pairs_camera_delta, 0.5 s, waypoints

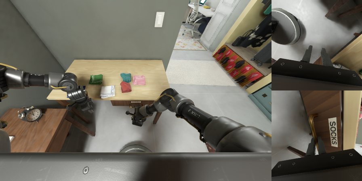R 15 159 862, 0 -30 95, 0 -95 -30, 10. L -336 142 680, 0 61 79, -43 -72 55, 31. Base. Head 0 52. Camera 1464, 0 -61 -79

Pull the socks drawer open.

R: position x=+0 y=+161 z=-124 rotation rx=-0.1 ry=-0.1 rz=+0.0 grip=-10 | L: position x=+0 y=+0 z=-1 | base forward=+0 left=+0 turn_left=+0.0
